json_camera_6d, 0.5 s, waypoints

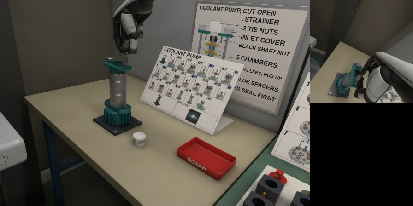R -104 -170 754, -8 91 41, -51 -39 76, 11, tips 24 43 155, 25 86 157, 9 64 89, -15 61 79, -31 59 72. Base. Camera 457, 7 -91 -41
{"arm": {"position": [-0.104, -0.170, 0.754], "rotation": [-0.854, 0.150, -0.498, -0.513, -0.394, 0.762], "gripper": 0.011, "thumb": [0.024, 0.043, 0.155], "index": [0.025, 0.086, 0.157], "middle": [0.009, 0.064, 0.089], "ring": [-0.015, 0.061, 0.079], "little": [-0.031, 0.059, 0.072]}, "base": [0.000, 0.000, 0.000]}

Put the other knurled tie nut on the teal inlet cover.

{"arm": {"position": [-0.097, -0.157, 0.760], "rotation": [-0.858, 0.154, -0.490, -0.508, -0.396, 0.765], "gripper": 0.000, "thumb": [0.026, 0.057, 0.149], "index": [0.028, 0.073, 0.151], "middle": [0.009, 0.064, 0.089], "ring": [-0.015, 0.061, 0.079], "little": [-0.030, 0.059, 0.072]}, "base": [0.000, 0.000, 0.000]}
